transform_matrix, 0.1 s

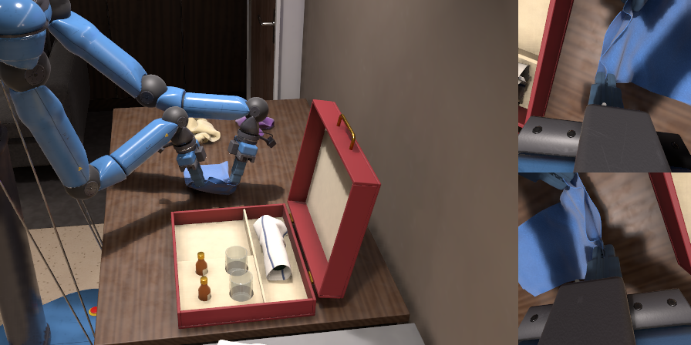R 476 18 88, 28 -1 -96, -26 -96 -7, 3. L 585 22 88, -31 -22 -93, -19 97 -16, 2. Base. Camera 420 -1666 1172, 12 84 -53, 99 -13 1
right matrix: 0.926 -0.256 0.278 0.476 -0.265 -0.964 -0.006 0.018 0.270 -0.068 -0.961 0.088; gripper: 0.003
left matrix: -0.933 -0.190 -0.306 0.585 -0.126 0.968 -0.217 0.022 0.338 -0.164 -0.927 0.088; gripper: 0.002
base: 0.000 0.000 0.000

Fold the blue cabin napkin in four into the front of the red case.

right matrix: 0.926 -0.257 0.278 0.476 -0.265 -0.964 -0.006 0.018 0.270 -0.068 -0.961 0.111; gripper: 0.006
left matrix: -0.933 -0.189 -0.305 0.584 -0.126 0.968 -0.217 0.023 0.337 -0.164 -0.927 0.112; gripper: 0.000
